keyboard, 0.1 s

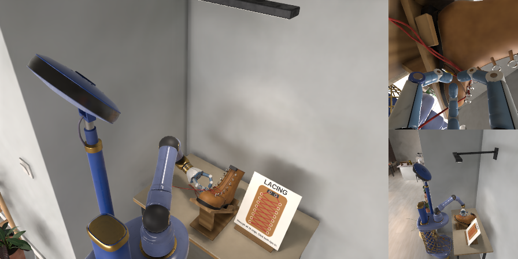R 100 1216 1184, 66 25 -71, 20 -97 -16, 14, tips 0 -11 134, 15 8 133, -14 8 133. Base. Camera 2174, 1 57 82, 100 -2 0

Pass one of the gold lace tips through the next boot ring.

> x6 thumb 0 3 -2
